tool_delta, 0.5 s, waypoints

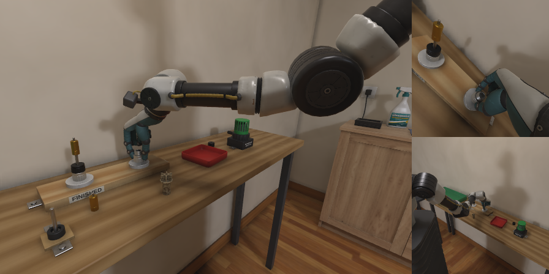R -182 218 528, 0 100 0, -86 0 51, 9, tips 9 30 125, 21 64 126, 6 44 70, -10 42 62, -21 41 56. Base. Camera 1068, 1 28 96, 100 -4 0

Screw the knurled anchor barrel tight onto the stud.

R501500500500500500506t505495500i495506500m500500499r500500500l500500500 B500500500
